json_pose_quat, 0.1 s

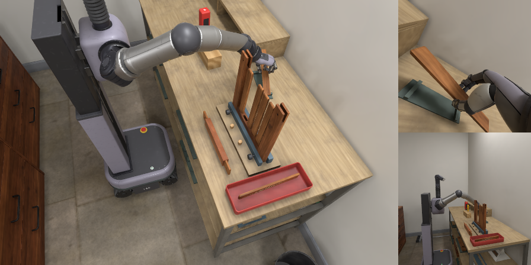R 658 -174 102, 18 5 -98, 92 -36 15, 23, tips 12 20 104, 20 55 106, 6 56 105, -8 34 49. Base. Camera 144 -880 877, 16 52 -84, 96 -29 1
{"arm": {"position": [0.658, -0.174, 0.102], "rotation": [0.032, 0.820, 0.564, 0.090], "gripper": 0.023, "thumb": [0.012, 0.020, 0.104], "index": [0.020, 0.055, 0.106], "middle": [0.006, 0.056, 0.105], "ring": [-0.008, 0.034, 0.049]}, "base": [0.000, 0.000, 0.000]}

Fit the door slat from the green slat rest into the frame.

{"arm": {"position": [0.642, -0.176, 0.144], "rotation": [0.017, 0.857, 0.477, 0.196], "gripper": 0.009, "thumb": [0.014, 0.033, 0.101], "index": [0.019, 0.047, 0.104], "middle": [0.006, 0.050, 0.103], "ring": [-0.008, 0.035, 0.047]}}
